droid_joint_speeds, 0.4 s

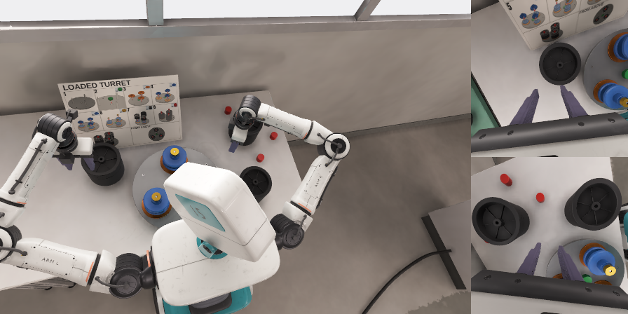R joints 123 44 -109 103 -66 89 -6, 438 -204 174, 0 1 -100, -88 48 1, 45. L joints 122 61 -103 98 107 -103 25, 438 346 203, 1 0 -100, -20 -98 -1, 57. Torso joints 328. Base. Camera -26 146 1196, 35 -30 -89, -28 -94 20

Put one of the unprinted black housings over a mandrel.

[-0.26, 0.03, 0.10, -0.69, -0.22, 0.17, -2.52, 0.65, 0.00, 0.00, 0.00, 0.00, 0.00, 0.00, 0.00, 0.55, 0.001, 0.000, 0.000, 0.000]
